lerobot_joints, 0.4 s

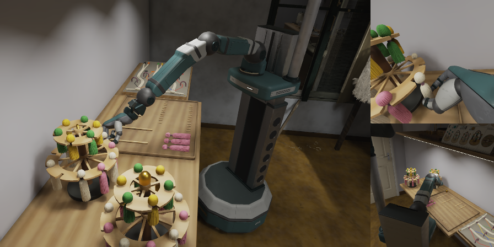R joints -6 71 55 2 70, 878 122 92, 44 62 -65, 71 -68 -16, 9, tips 16 30 124, 15 64 125, 6 45 62. Torso joints 708. Base. Camera 1049 901 658, -47 -72 -51, -85 52 6
{"j1.pos": -5.9, "j2.pos": 71.2, "j3.pos": 55.2, "j4.pos": 1.6, "j5.pos": 70.5, "grip.pos": 10, "thumb_x.pos": 16.4, "thumb_y.pos": 30.2, "thumb_z.pos": 123.6, "index_x.pos": 15.2, "index_y.pos": 64.2, "index_z.pos": 124.9, "middle_x.pos": 6.1, "middle_y.pos": 44.8, "middle_z.pos": 62.0, "t1.pos": 708.1, "forward.pos": 0.0, "left.pos": 0.0, "turn_left.pos": 0.0}

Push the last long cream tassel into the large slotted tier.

{"j1.pos": -6.9, "j2.pos": 75.3, "j3.pos": 46.4, "j4.pos": 7.0, "j5.pos": 70.9, "grip.pos": 0, "thumb_x.pos": 17.0, "thumb_y.pos": 38.2, "thumb_z.pos": 121.5, "index_x.pos": 16.6, "index_y.pos": 55.0, "index_z.pos": 122.2, "middle_x.pos": 6.1, "middle_y.pos": 44.9, "middle_z.pos": 61.9, "t1.pos": 708.1, "forward.pos": 0.0, "left.pos": 0.0, "turn_left.pos": 0.0}
